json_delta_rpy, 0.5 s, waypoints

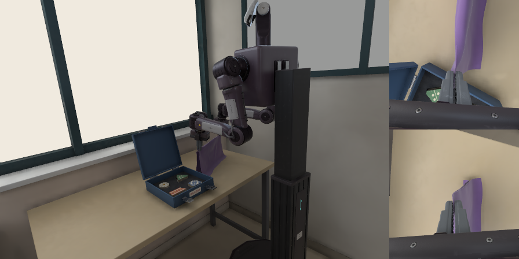R 561 -122 183, 22 4 -97, -85 -48 -21, 3. L 385 192 184, 23 -4 -97, -85 -49 -18, 2. Base. Camera -679 909 612, 82 -53 -23, -56 -83 -7

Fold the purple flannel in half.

{"right": {"position": {"x": 34.6, "y": 28.2, "z": 11.4}, "rotation": {"roll": -1.0, "pitch": -2.3, "yaw": 9.0}, "grip": 0.04}, "left": {"position": {"x": -14.1, "y": -0.1, "z": 11.6}, "rotation": {"roll": -1.8, "pitch": -1.9, "yaw": 9.2}, "grip": 0.00}, "base": {"forward": 0.1, "left": 0.0, "turn_left": 0.0}}
